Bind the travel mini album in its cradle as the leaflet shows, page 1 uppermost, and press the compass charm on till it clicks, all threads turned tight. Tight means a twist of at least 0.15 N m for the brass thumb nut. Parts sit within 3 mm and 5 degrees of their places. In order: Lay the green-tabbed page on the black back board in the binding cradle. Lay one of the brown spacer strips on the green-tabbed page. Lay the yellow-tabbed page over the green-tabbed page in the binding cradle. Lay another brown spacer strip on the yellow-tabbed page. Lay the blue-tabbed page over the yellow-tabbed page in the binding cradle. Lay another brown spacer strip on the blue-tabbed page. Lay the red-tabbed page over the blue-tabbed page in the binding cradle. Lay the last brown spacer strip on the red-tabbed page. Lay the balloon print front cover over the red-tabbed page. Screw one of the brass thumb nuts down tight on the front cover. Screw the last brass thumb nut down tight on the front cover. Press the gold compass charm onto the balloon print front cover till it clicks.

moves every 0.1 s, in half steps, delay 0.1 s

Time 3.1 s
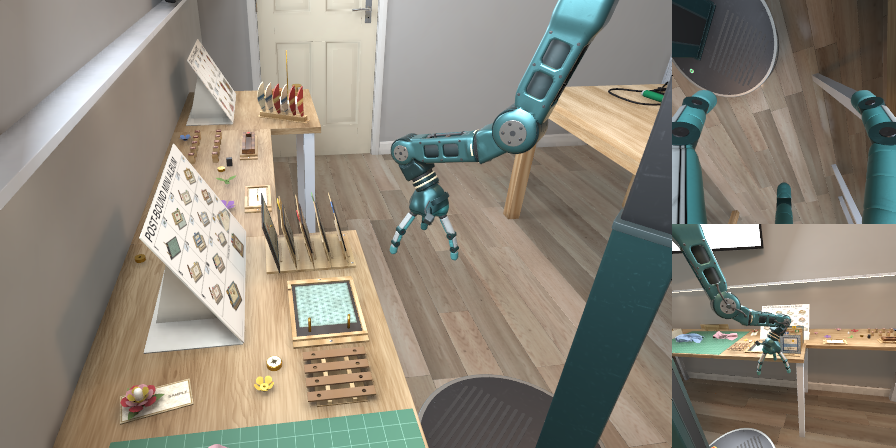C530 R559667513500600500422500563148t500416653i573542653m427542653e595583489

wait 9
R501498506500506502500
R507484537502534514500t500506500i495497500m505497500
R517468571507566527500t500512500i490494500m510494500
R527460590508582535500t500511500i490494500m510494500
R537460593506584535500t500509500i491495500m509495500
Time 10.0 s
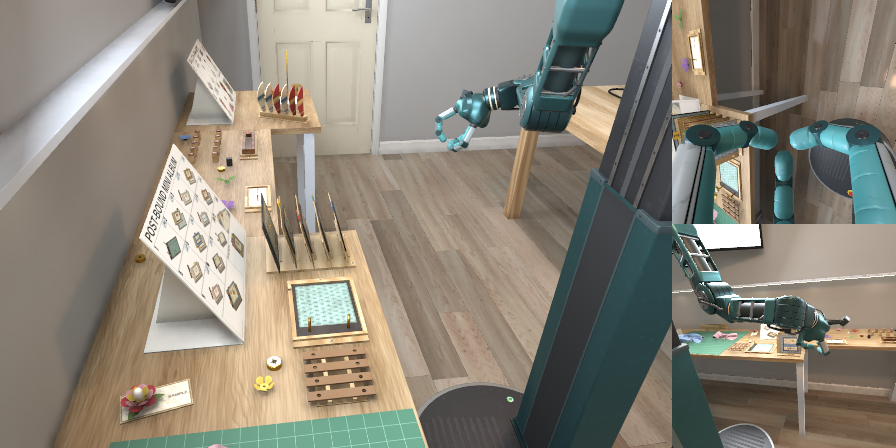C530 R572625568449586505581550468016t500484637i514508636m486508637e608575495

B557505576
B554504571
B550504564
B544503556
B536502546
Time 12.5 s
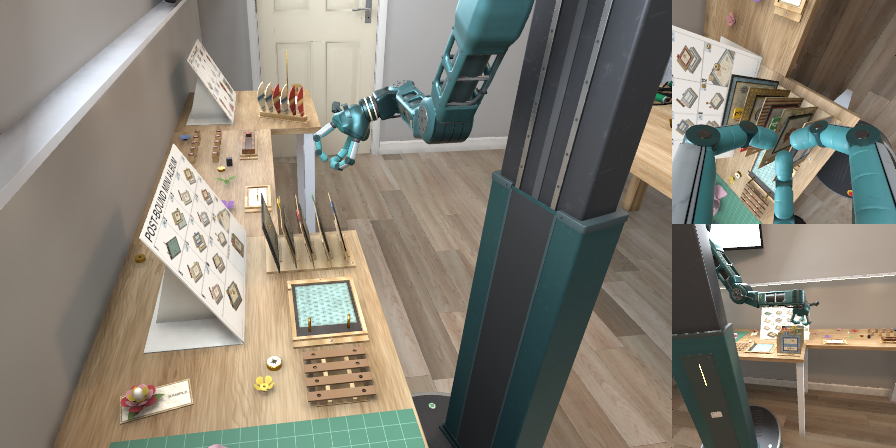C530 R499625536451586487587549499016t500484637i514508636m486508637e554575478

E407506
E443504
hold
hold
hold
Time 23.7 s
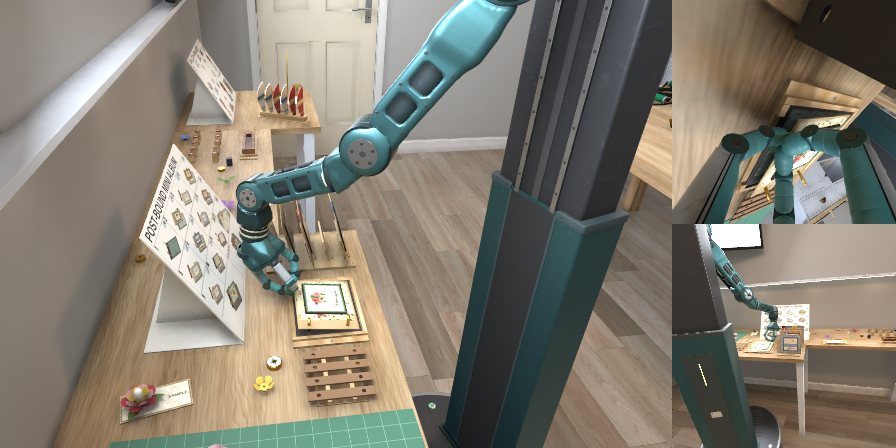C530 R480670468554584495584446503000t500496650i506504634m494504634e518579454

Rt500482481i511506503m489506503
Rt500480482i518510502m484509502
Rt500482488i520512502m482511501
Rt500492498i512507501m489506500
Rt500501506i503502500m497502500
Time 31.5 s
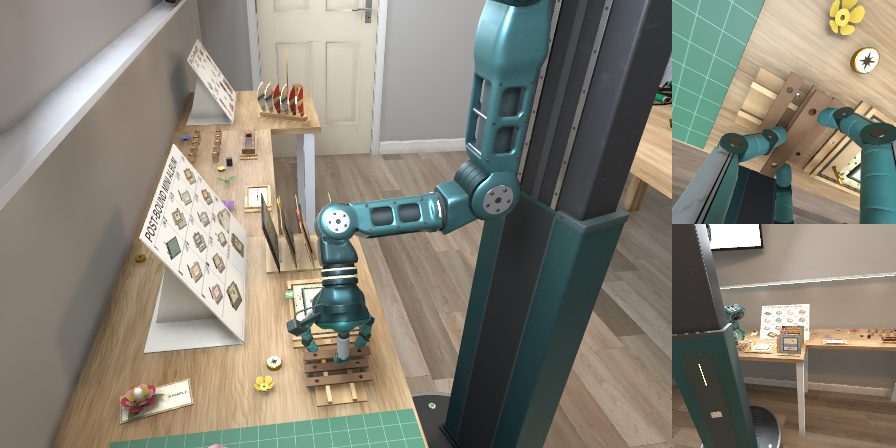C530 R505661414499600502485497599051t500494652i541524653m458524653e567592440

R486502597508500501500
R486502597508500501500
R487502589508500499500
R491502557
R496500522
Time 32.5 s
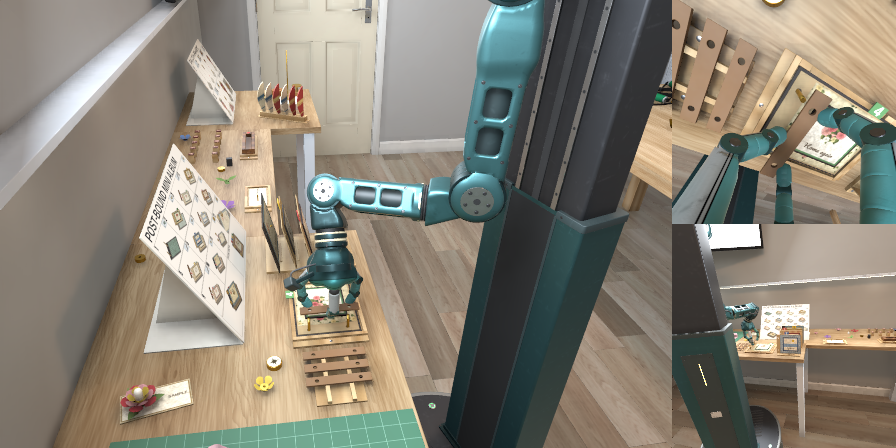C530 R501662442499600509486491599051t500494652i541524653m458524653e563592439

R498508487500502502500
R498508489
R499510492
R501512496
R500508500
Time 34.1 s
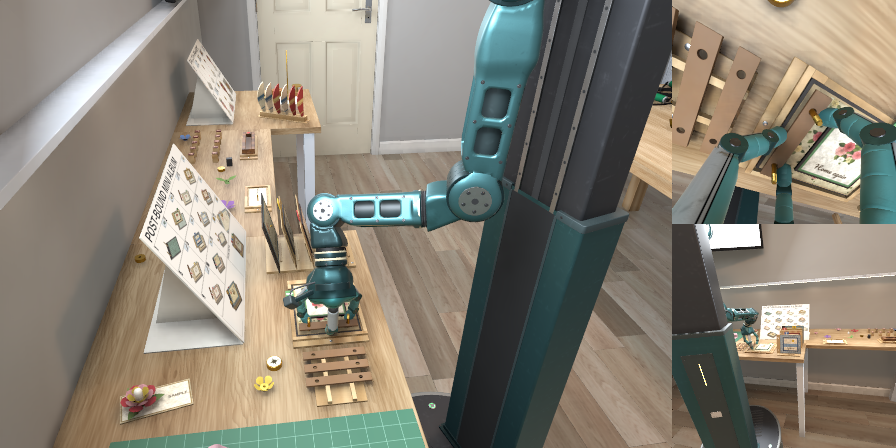C530 R501670439498600509487491599052t500494651i541524653m458524653e562592439

Rt500489500i513507500m489506500
Rt500491498i518510499m483510499
Rt500491498i518510498m482510498
R500502500t500488500i506503499m494504499
Rt500487502i495497500m505497500
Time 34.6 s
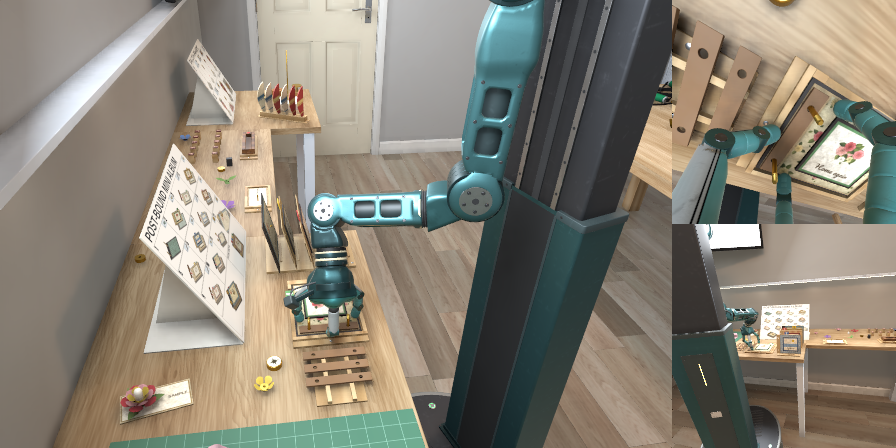C530 R501670439498600509486491599082t500486649i558534652m442533652e562592439

Rt500493504i492495501m509495501
Rt500502503
Rt500506501
Ri498499500m502499500
Rt500506499m502499500
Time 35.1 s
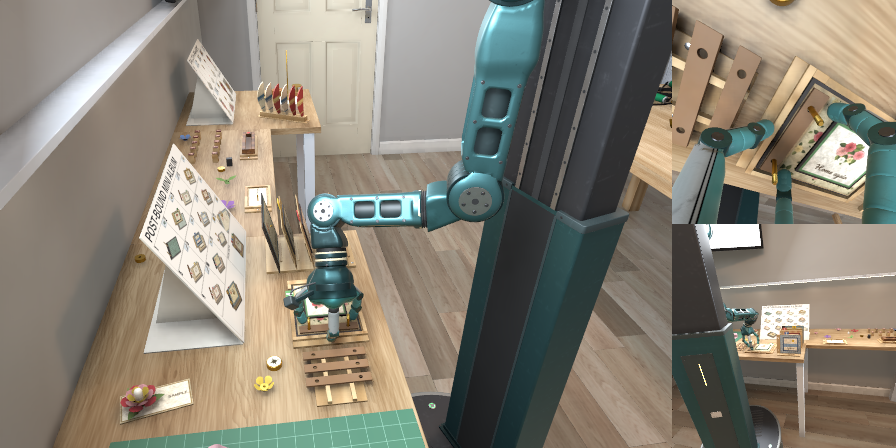C530 R501670439498600509486491599075t500479653i551529653m450529653e562592439

Rt500508499m501500500
Rt500509498
R500494502498502500500t500494500i498499500m502499500
R499462508493514503500t500471500i493496500m507496500
R495428513489528506500i490494500m510494500
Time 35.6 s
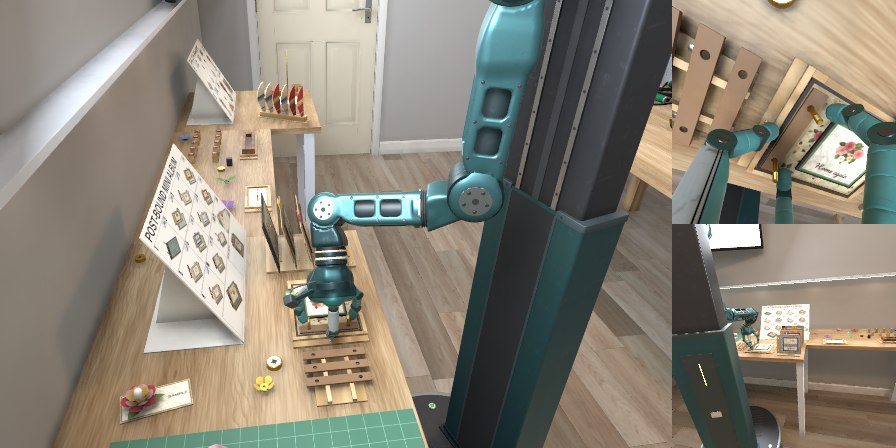C530 R501669439498600507488492599071t500481653i549528652m452528653e562592439

R488424530488534508500i490494498m510494497
R483438546486534508500i490494493m510494492
R478448555486536508500i490494489m510494488
R475452558486536508500i489494487m511494487
R475454560486536508500i490494491m510494492
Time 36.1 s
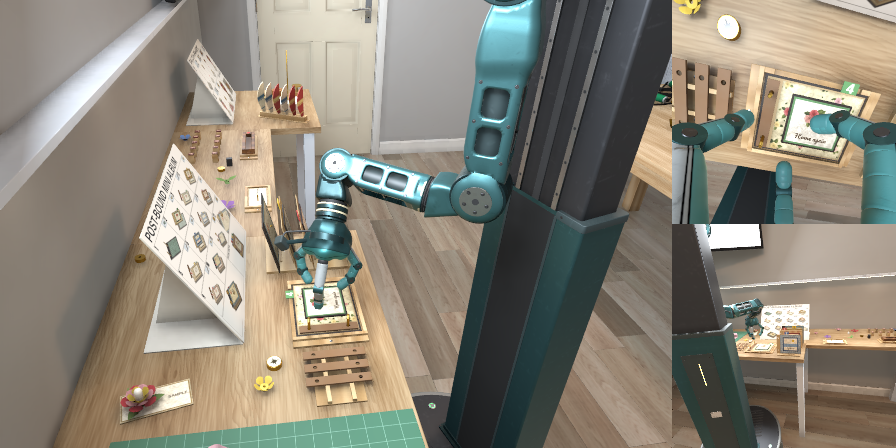C530 R497652449491600497519505598061t500456653i532518644m469518643e564592438

R477456559486534508500i491495495m509495496
R477460561486536508500i492495498m508495499
R477464561486536508500i490494499m510494499
R476470563488536508500i495497500m505497500
R476476563486534508500t500494500i496497500m504498500
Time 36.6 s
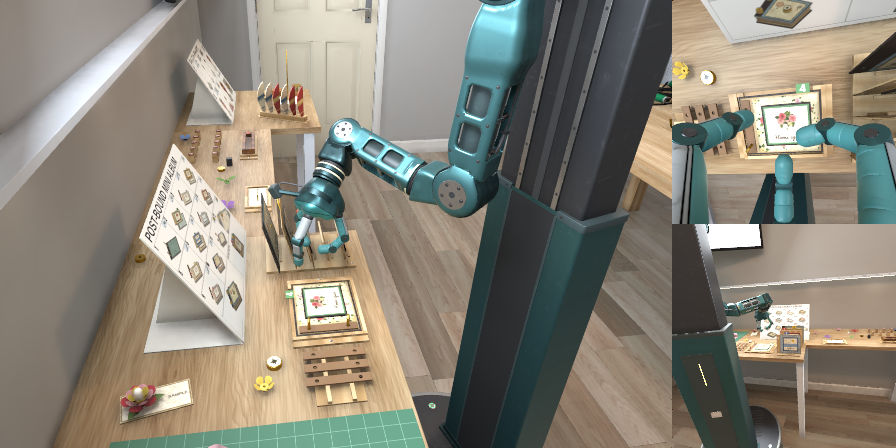C530 R490641465481597488548520585039t500456653i518510636m483510637e558592442

R474482564487534506500t500486500i498499498m502499498
R471486566487536506500t500497500i492495494m508495494
R473492566487536506500t500484499i499499500m501499500
R473494566487534506500t500487500
R473496566487534506500t500488500
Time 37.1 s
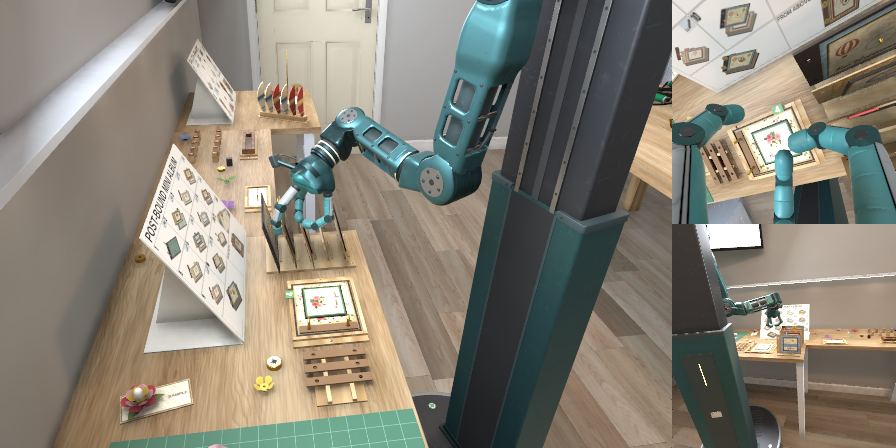C530 R483637482471594483571533562042t500440653i512507634m488507634e553591450

R473496566487536506500t500495500
R473496568486536508500t500497500
R473496568486536508500t500496501i499499500m501499500
R471496566487536506500t500501503i491495493m510495493
R471496566487536506500t500516503i483490486m517490486
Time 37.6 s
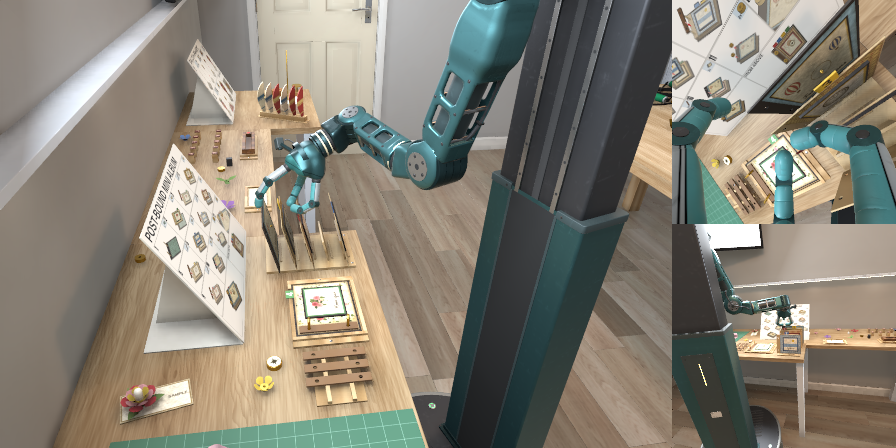C530 R475636500460590482584544531050t500430653i513508636m487507636e548589459

R473496566487536506500t500526502i481489484m518490483
R476496563487534506500t500522500i487492490m513493489
R484498540493520503500
Ri487492489
R498500500502502500500
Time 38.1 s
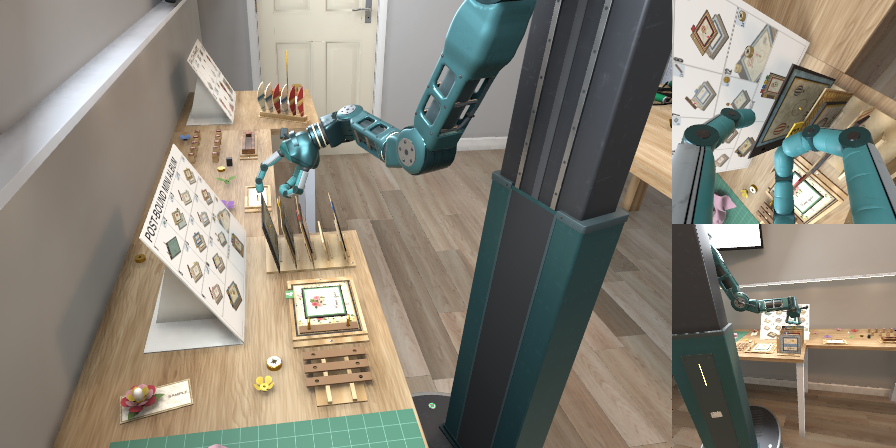C530 R469635515452586484587549504022t500457656i507504632m494504632e545586468

hold
hold
hold
Rm512493488
Rt500495500i489493492m511494491
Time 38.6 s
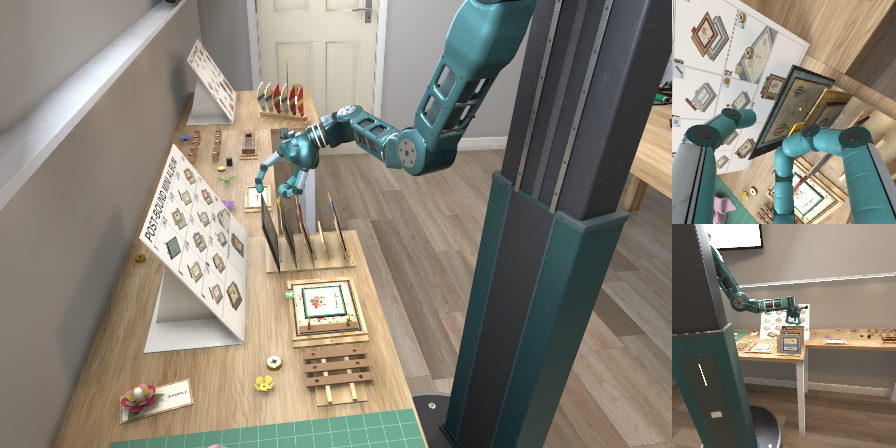C530 R469635514452586485587549504022t500457656i507504632m494504632e545586467

Rt500488497i492495500m508495499
Rt500505499i491495497m509495496
Rt500510499i490494495m510494494
Rt500513499i489494492m511494491
hold
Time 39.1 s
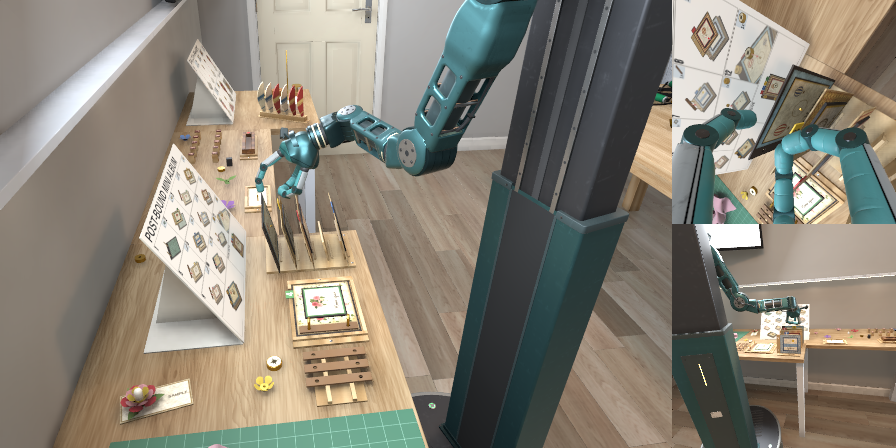C530 R469635514452586485587549504019t500460654i506504635m494503636e545586467

Rt500504498
Rt500504498
Rt500504498
Rt500504498
Rt500504498
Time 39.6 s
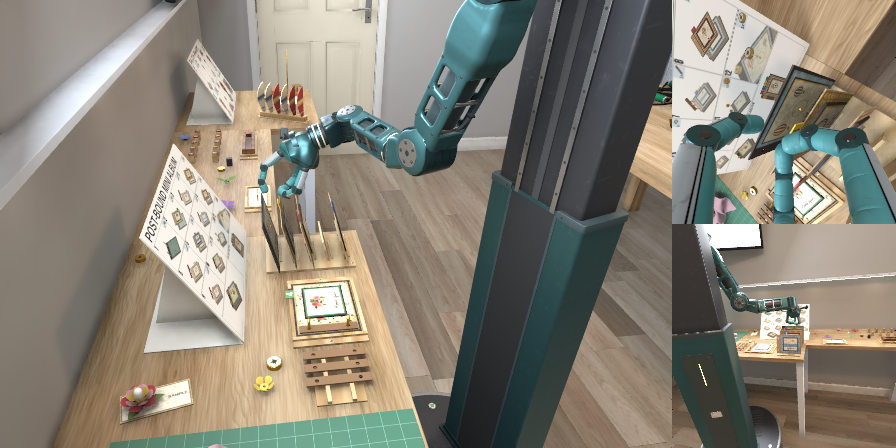C530 R469635514452586485587549504014t500468651i506504635m495503636e545586467

Rt500504498
Rt500504498
Rt500508495i492495494m508495493
Rt500513488i507504501m492504501
Rt500508489i510506501m490506501
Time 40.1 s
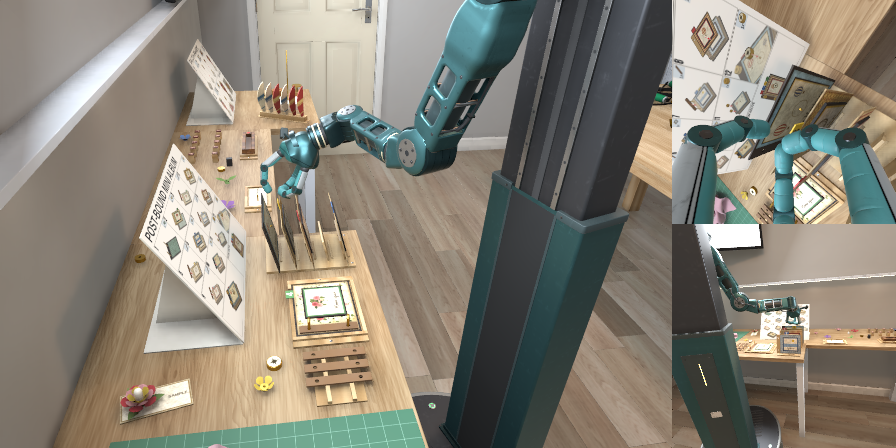C530 R469635514452586485587549504008t500477646i506504635m494503636e545586467

hold
Ri505503501
hold
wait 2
Rt500494508i493496502m507496502
Ri491495499m509495498
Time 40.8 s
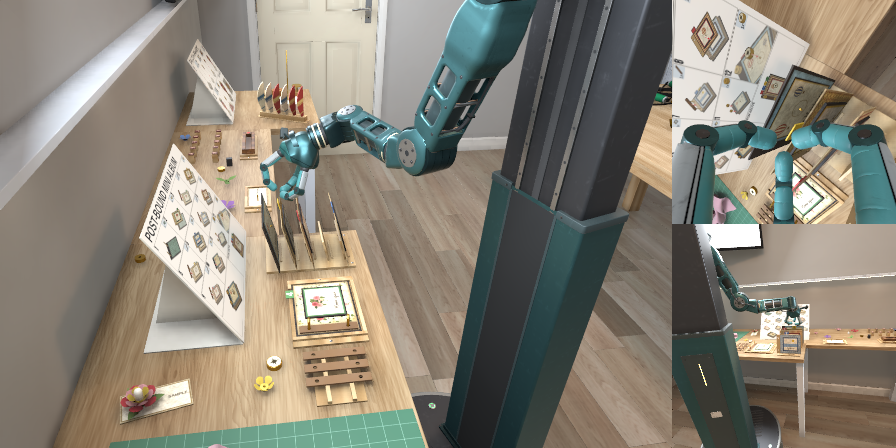C530 R469635514452586485587549504019t500483636i515509636m485509637e545586467

Ri490494495m511494495
Rt500498502i489493492m511493492
Ri489494493m510494493
Rt500499501i490494493m510494493
Ri489494492
Rt500499501m511494492
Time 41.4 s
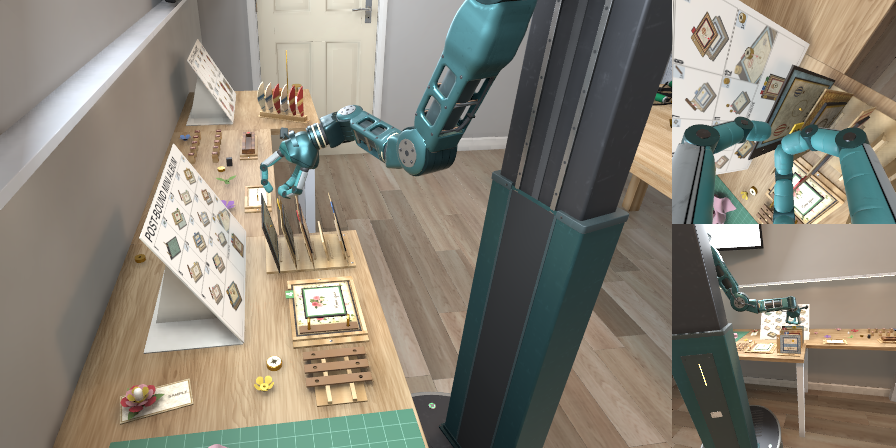C530 R469635514452586485587549504009t500475646i506503636m494503635e545586467

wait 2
R502524500
R504546501
R504548501
R504534501
R504518501
hold
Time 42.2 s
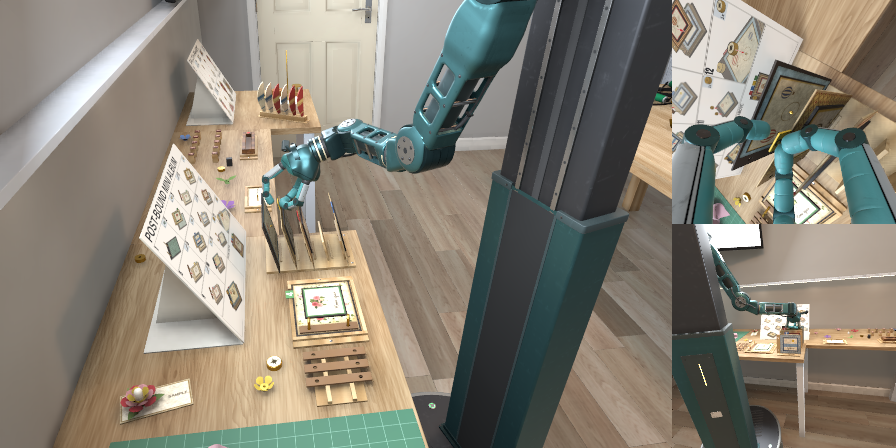C530 R470644515452586484587549504009t500475646i506503636m494503636e544585469

hold
hold
Rt500511503
Rt500514500
Rt500516498
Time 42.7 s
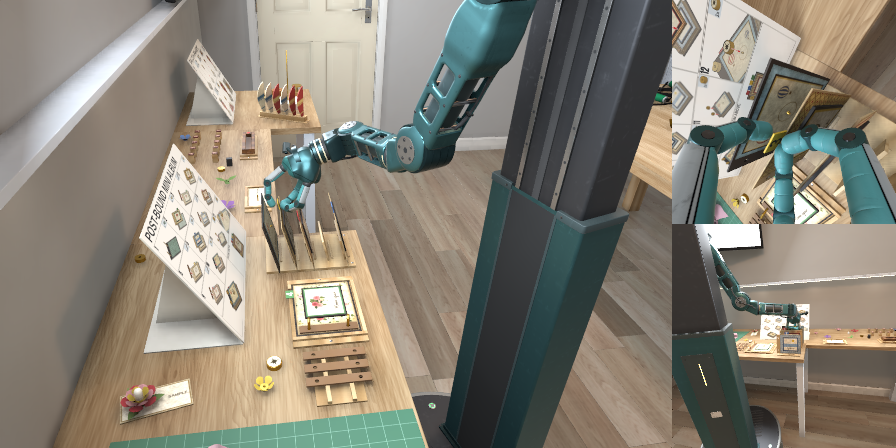C530 R470644515452586485587549504005t500481648i506503636m494503636e544585469

Rt500518494
Rt500520491
Rt500522487
Rt500522487
Rt500522487i488493489m511494491
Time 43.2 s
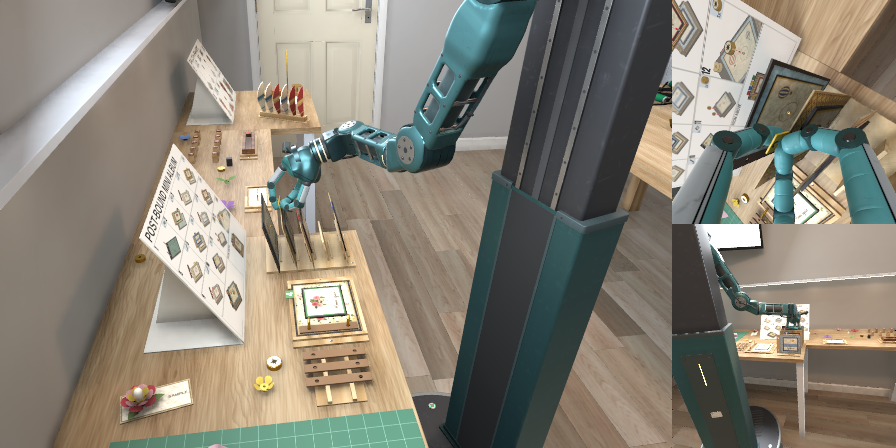C530 R470644515452586485587549504000t500492648i506504635m494503635e544585469

Rt500522487m512493489
Rt500522486
hold
Rt500521486
R501500496500500500500
R496476491498500510500
R492452478498502520500
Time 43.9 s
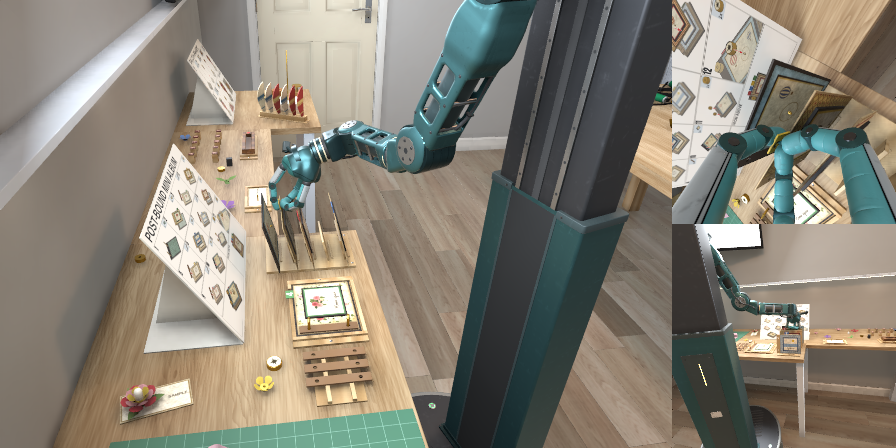C530 R470643514451586485586550504000t500494650i506504635m494503634e545585468

R497446451499502518500
R509456420
R512468403500500500500
R513480397
R513490395498500498500
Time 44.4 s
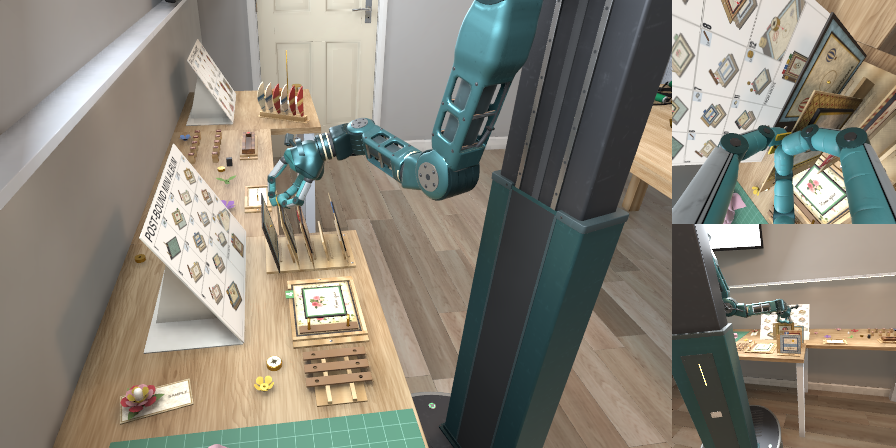C530 R470632497444581485582557503000t500496650i506504634m494503634e552591453

R515496397499500496500
R514500405501500492500
R510504412502498488500
R505508432502498480500
R498512455503500472500
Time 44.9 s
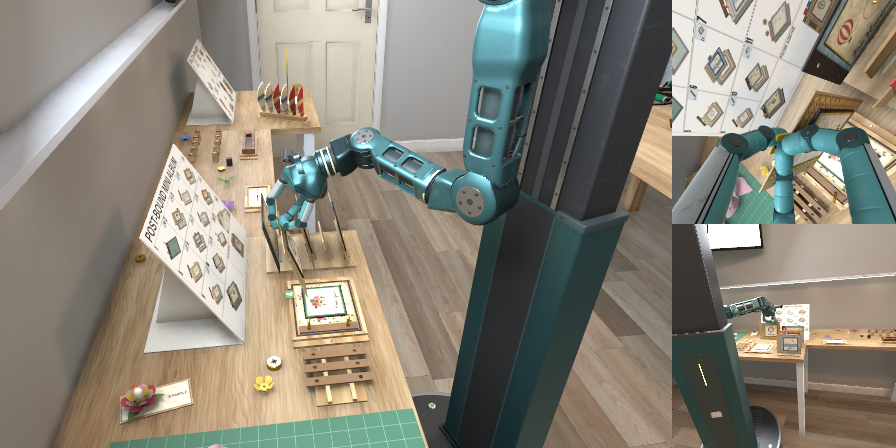C530 R474632471450586486586551504000t500496649i506504634m494503634e565592435

R492516468504500466500
R491518474503500464500
R492520476503500462500
R495522481505500462500
R497524483507500465500
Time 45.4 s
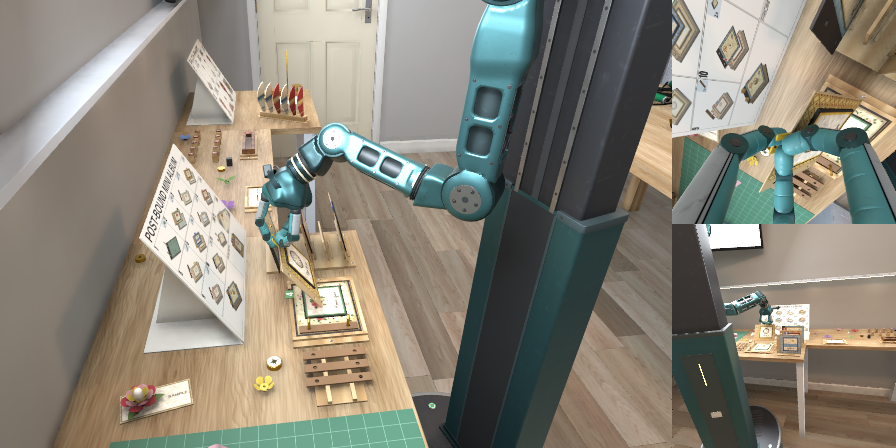C530 R473637463480597489598521505000t500496650i506504634m494503634e561592439

R499526486505500464500
R502528488505500462500
R503532492505500462500
R503534494505500464500
R505534495505500464500
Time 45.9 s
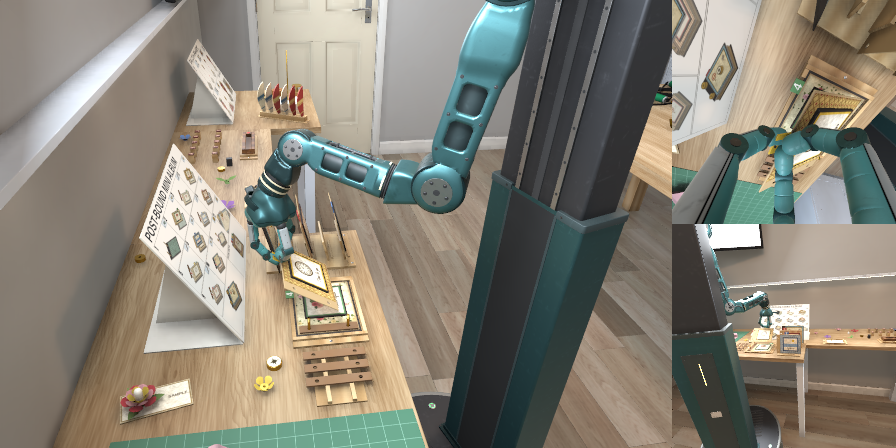C530 R474645460513599494599487505000t500496650i506504634m494503634e548591443

R509534496505500462500
R513538498507500463500
R514540503507500465500
R514540503505500464500
R514540503505500464500
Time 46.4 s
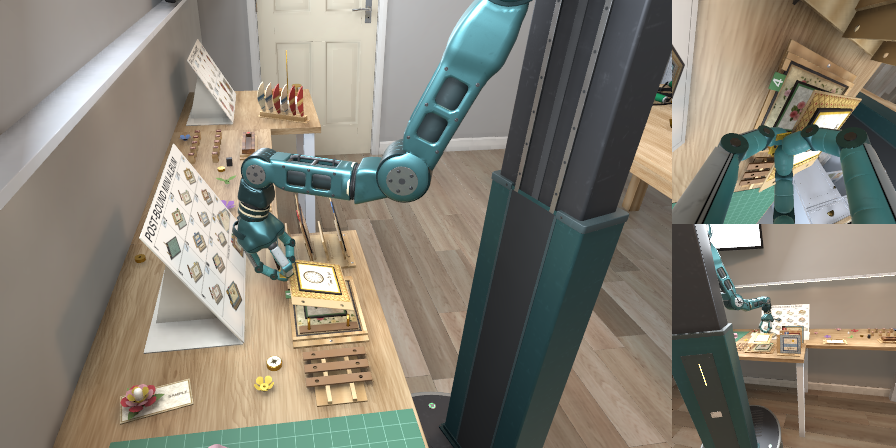C530 R478655460546589498589454503000t500495650i506504634m494503634e533587446

R514538503506500467500
R512524500504500478500
hold
hold
hold
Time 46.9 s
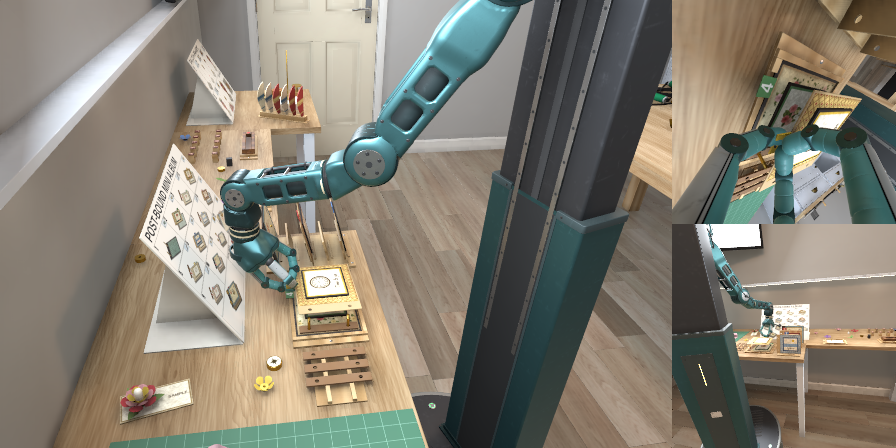C530 R481661460563578501578437502000t500495650i506504634m494503634e519581448

hold
hold
hold
R497510504501502504500
R497518506503504507500
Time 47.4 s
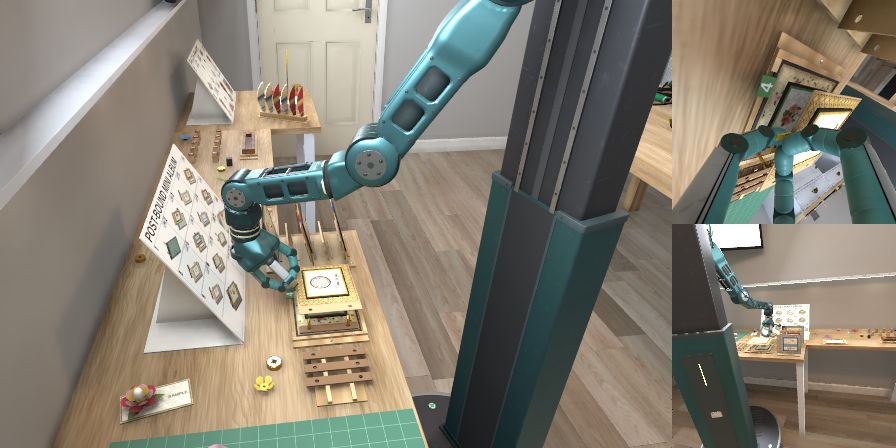C530 R481661460562578501578438502000t500495650i506504634m494503634e519581448

R499518504503504505500
R500516502
R498514500
R498514500
hold
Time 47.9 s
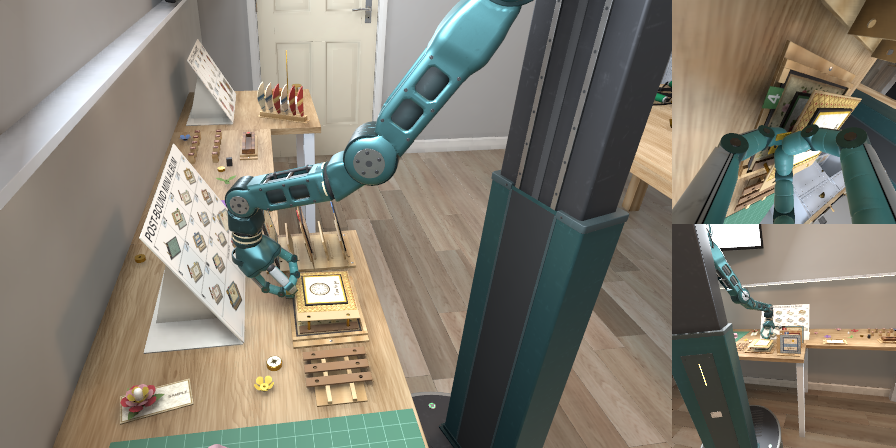C530 R481666461560580501580440499000t500495650i506504634m494503634e519580448

hold
hold
hold
R502506500499500504500
R502514500
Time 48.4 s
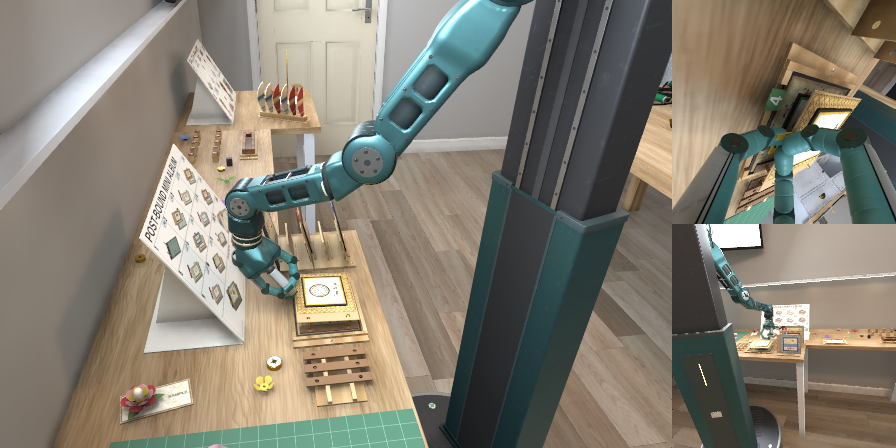C530 R481666461559580501580441499000t500495650i506504634m494503634e518580448

R502516500501500504500
R498514500501500506500
hold
hold
R500500500
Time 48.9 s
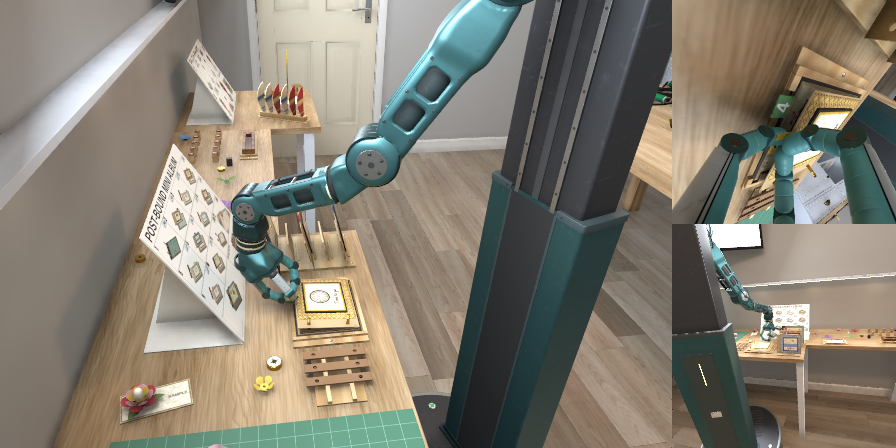C530 R481670461556583501583444499000t500495650i506504634m494503634e520581448

hold
Rt500509486i500500503m499500503
Rt500489485i506503502m494503502
Rt500483482i511506502m489506502
Rt500480483i517510502m484509503
Rt500482487i519511502m481511503
Rt500491498i510506501m488507501
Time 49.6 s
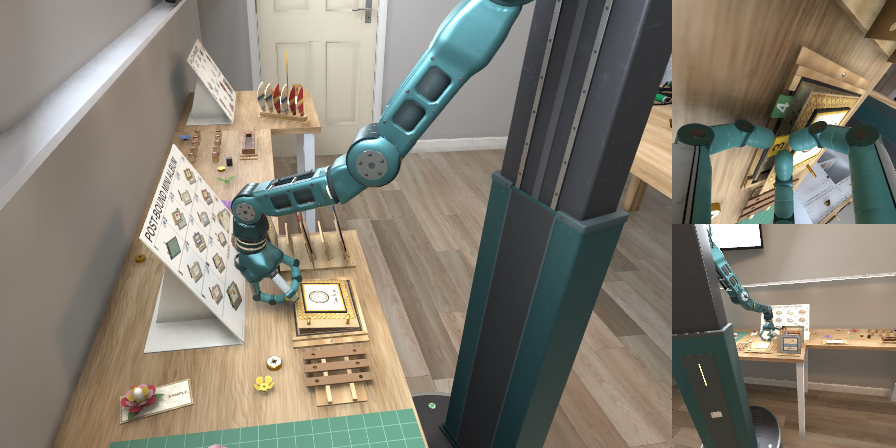C530 R481670461556583501583444499022t500477633i516509636m485509635e520581448

Rt500502504i503501500m496502500
R498500500t500506506i498499500m501499500
R494498499t500504506
hold
hold
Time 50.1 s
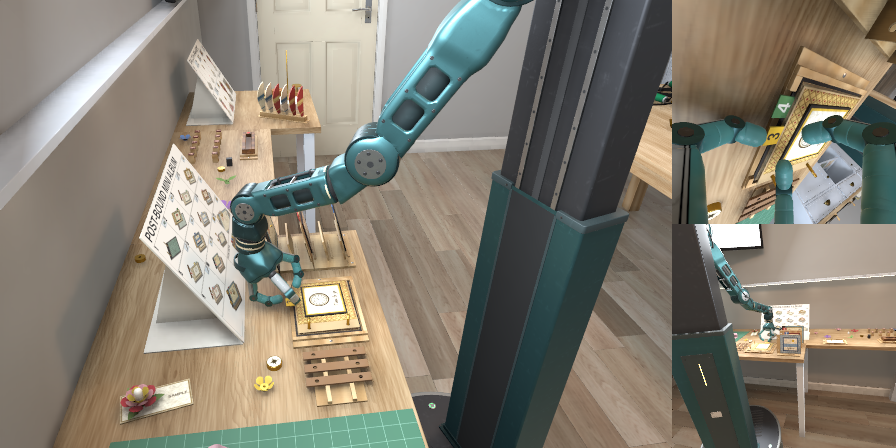C530 R480670461556583501583444499039t500473634i524514636m476514636e519580448

hold
R494484499t500496500i503502500m497502500
R489468494498498500500t500492504i508505506m492504506
R504458470493482505500t500488511i511507513m489506513
R524458446488462510500t500486514i512507514m488507514
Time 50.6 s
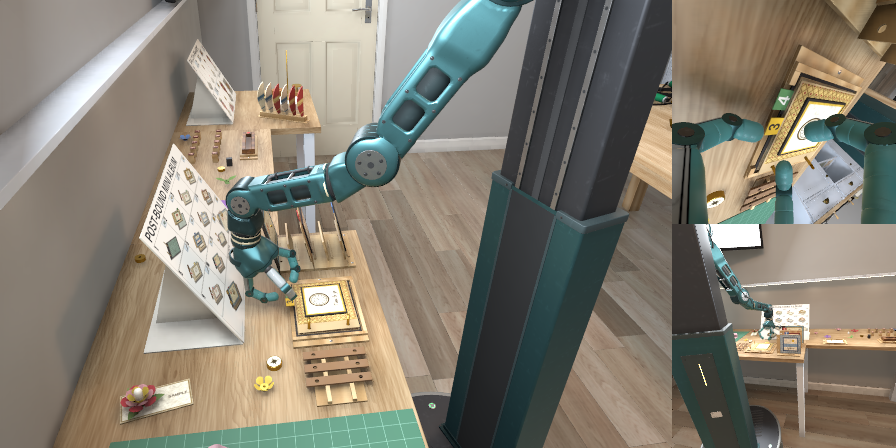C530 R478665460556583501583444501050t500467639i529517640m471517640e519581448

R539462432485448514500i509505509m491505509
R540470426481442515500
R543484424479438514500
R540496426479434514500
R540502428479434514500t500499500
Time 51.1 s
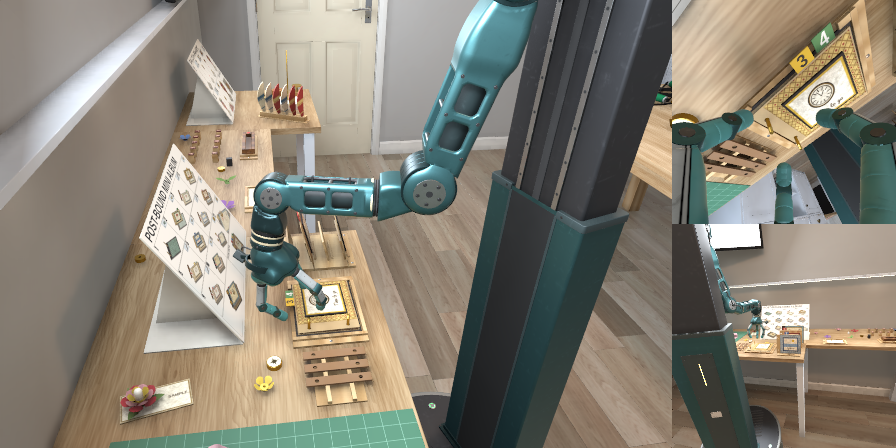C530 R487658442540591512577460550075t500455652i540523652m460523652e541590440

R538502428479436514500t500499501
R540502428479436516500
R540504428479436516500
R539506430479436514500
R537512430479434514500
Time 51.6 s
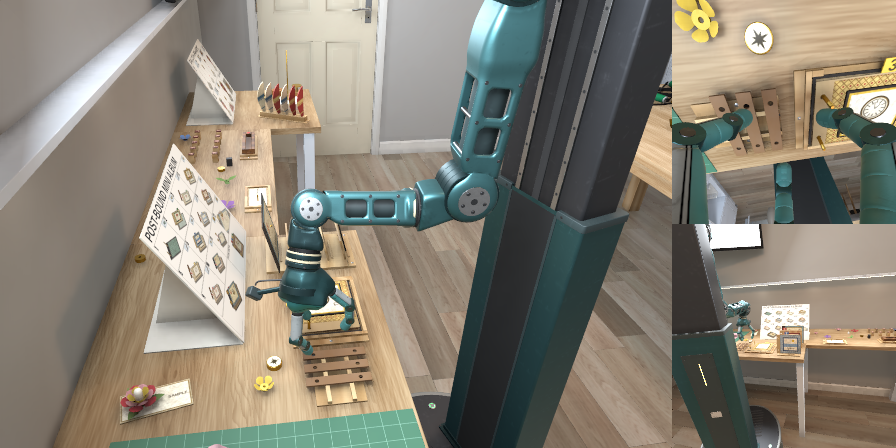C530 R497659423517598513537481591076t500454653i540523652m460523652e558592439

R537520430477434516500
R540528428477436516500
R533526441481450513500
R518516469491474506500
hold
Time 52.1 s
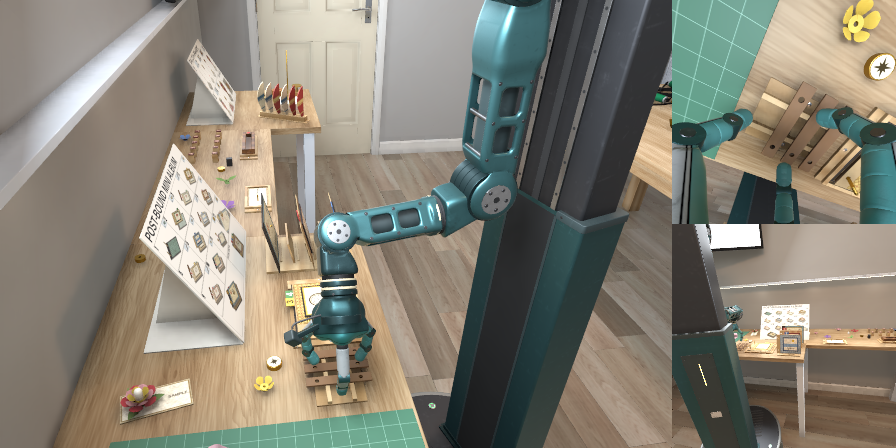C530 R506664406500600501487499599076t500454653i540523652m460523652e565592440

hold
hold
hold
Rt500507500
Rt500516501
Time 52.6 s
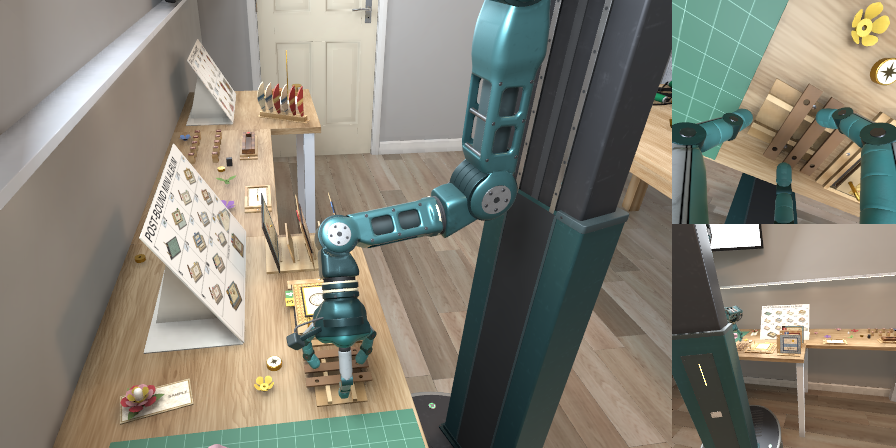C530 R506664405500600500486500599076t500454653i540523652m460523652e565592440

Rt500516501
R500500500500498500500t500517499
hold
R500500500500500500500t500506499
hold
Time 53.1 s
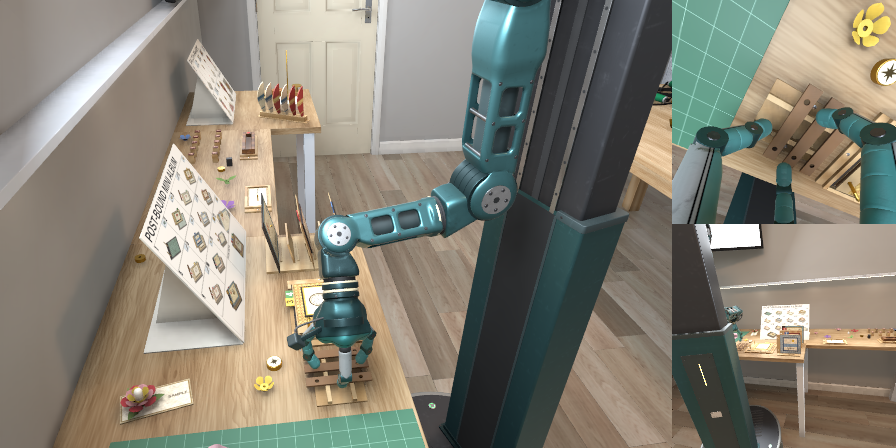C530 R506664405500600500485500599061t500477652i540523652m460523652e565592440

hold
hold
R500514500
R500528500
R498528498
R498520498
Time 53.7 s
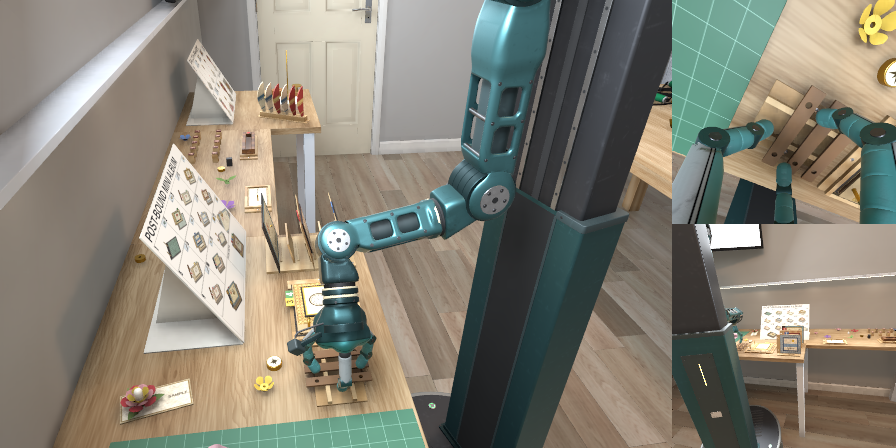C530 R506668405500600500486500599060t500478652i540523652m460523652e565592440

R501512496
R501506494
R501506494
R502508498
R500506502
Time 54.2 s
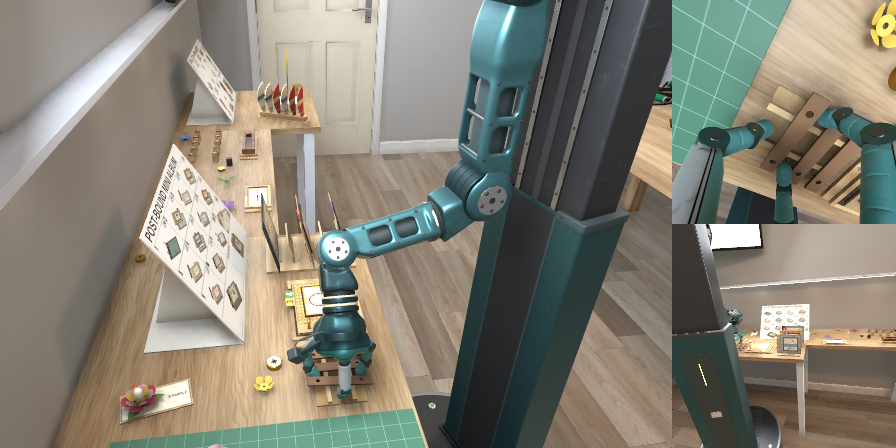C530 R506671404500600500486500599060t500478652i540523652m460523652e563592439

R500504502
hold
hold
hold
Rt500515498
hold
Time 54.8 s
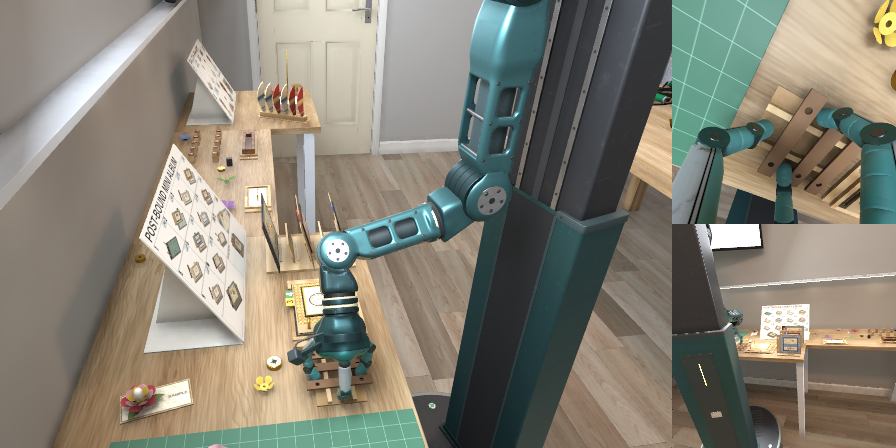C530 R506672404500600500486500599060t500479652i540523652m460523652e563592439

Rt500516496
Rt500513496
Rt500518492
Rt500518492i498499500m502499500
Rt500520490i497499500m503499500
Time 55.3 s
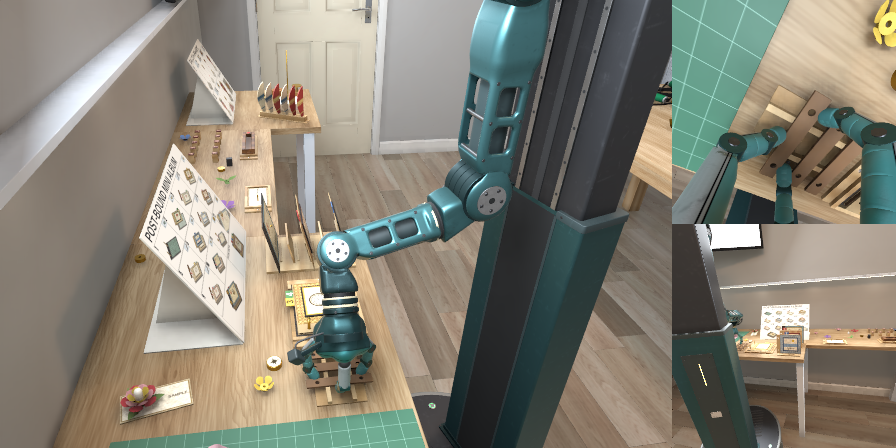C530 R506672404500600500486500599052t500494651i542524652m458524652e563592439

Rt500522487i496499500m504499500
R500502500t500524484i495498500m505498500
Rt500525481i494498500m506498500
hold
hold
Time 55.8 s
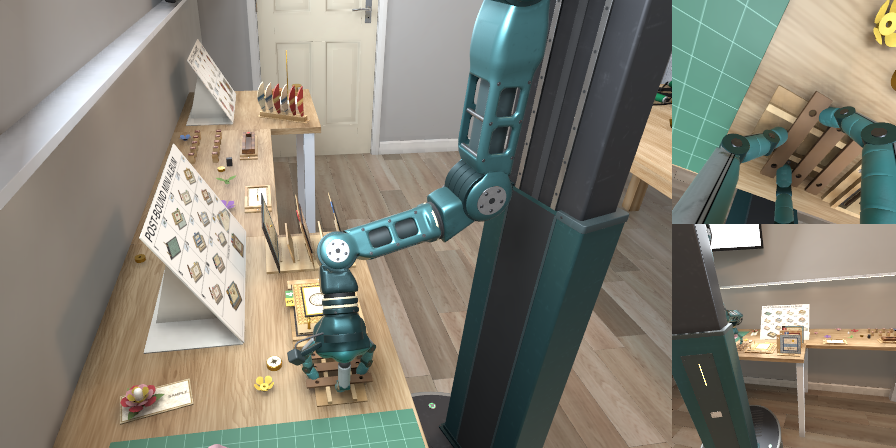C530 R506672404500600500486500599052t500495651i543525653m457525653e563592439

R500476502
R499450504
R498448520
R495462540502500500500
R490480565506500501500
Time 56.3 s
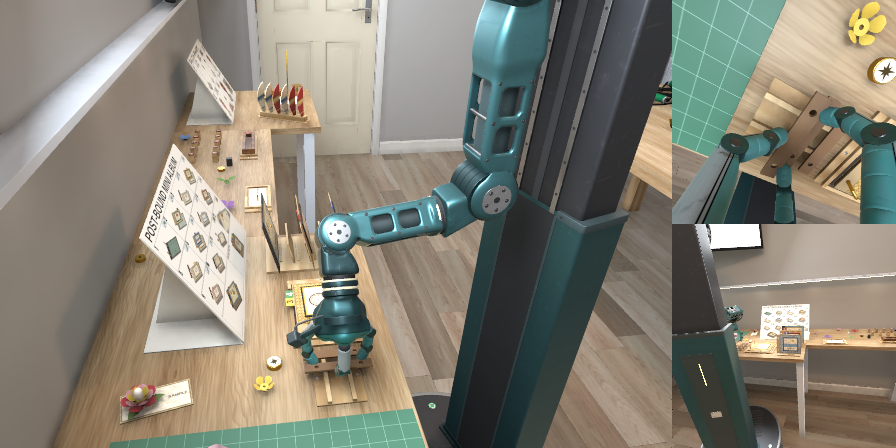C530 R505663407500600500486500599052t500496651i543525653m457525653e566592440

R488494587508500499500
R486500599508500499500
R483502601508500501500
R486502599508500501500
R487502593508500499500
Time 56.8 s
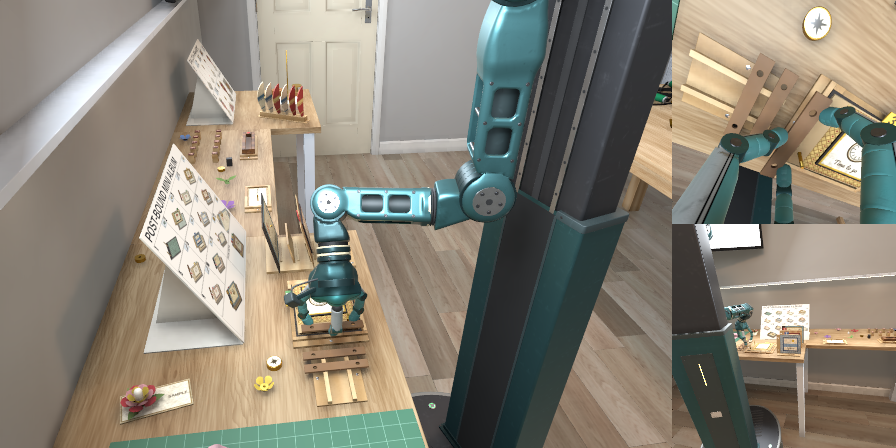C530 R502662431499600505486494599052t500496651i543525653m457525653e566592439

R491500561
R496500524504500501500
hold
hold
R499502494
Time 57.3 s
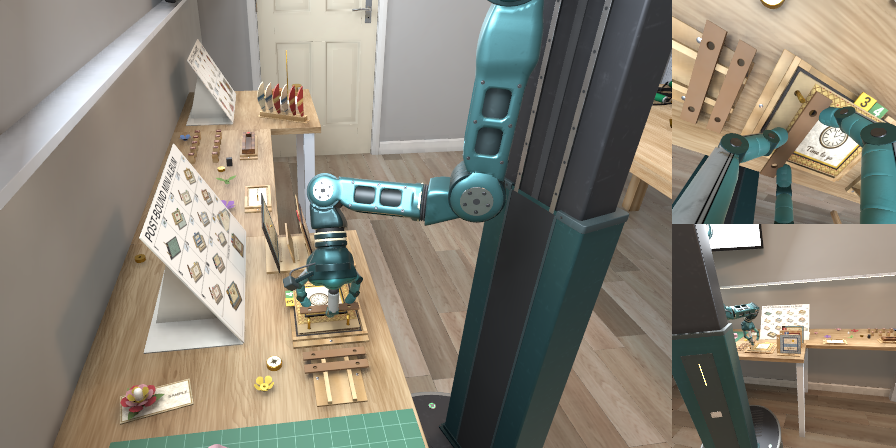C530 R501662442498600508486491599052t500496651i543525653m457525653e563592439

R498506487
R499508486500498498500
R498510487
R497512493
R498512498
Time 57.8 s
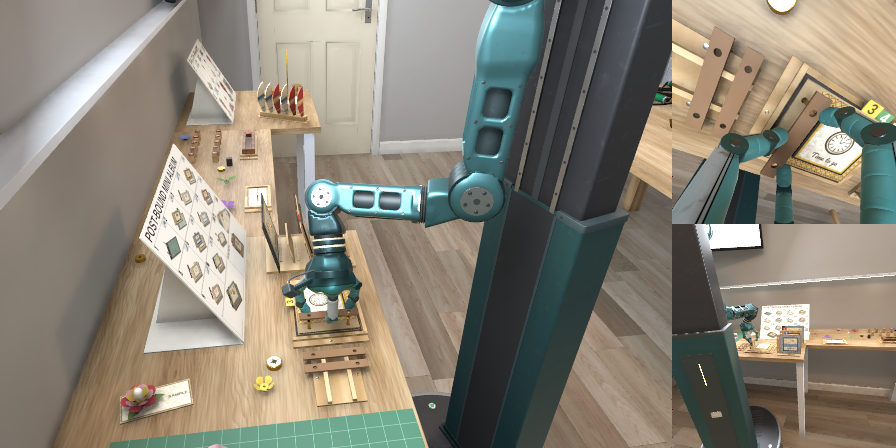C530 R500664439499600509485491598052t500496651i543525653m457525653e562592439

R500508500
hold
hold
R500508500
R502518500
R502522500
